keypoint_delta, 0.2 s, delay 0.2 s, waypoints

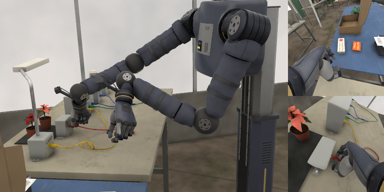R -345 542 1458, -32 94 -7, 21 14 97, 1, tips 17 35 106, 19 56 107, 7 45 62, -10 43 56, -22 42 50. L -129 436 1036, -40 90 -15, -36 0 93, 13, tips 17 -28 106, 17 -67 108, 7 -44 74, -10 -40 66, -21 -40 59. Base. Camera 571, -1 27 96, 100 4 0

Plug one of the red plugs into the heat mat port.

R486500504501501504499499496t505526483i506476482m500500501r500499500l501500501 L499500500503501496500501504t500500500i500499500m500500500r500500500l499500499 B500500500
